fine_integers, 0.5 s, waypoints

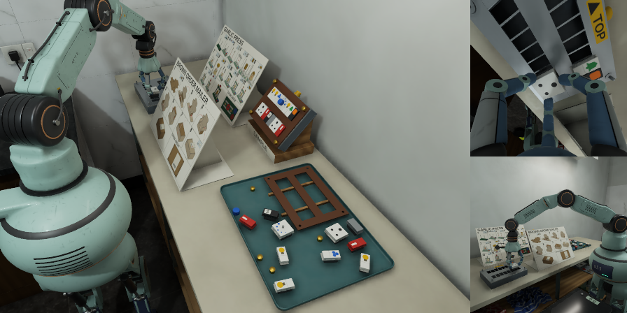R 571 -313 78, 0 0 -100, -77 -64 0, 44, tips 0 -31 146, 23 13 145, -28 16 146. Base. Camera -795 -256 792, 73 -23 -64, -30 -95 0
57104,-31350,7804,-28371,13403,6,4392,0,-3110,14603,2319,1322,14541,-2797,1571,14608,0,0,0

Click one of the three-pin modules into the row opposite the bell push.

57154,-31373,6598,-28375,13400,-5,2901,-100,-1710,14105,1653,830,14293,-1244,140,13816,-15,-4,0
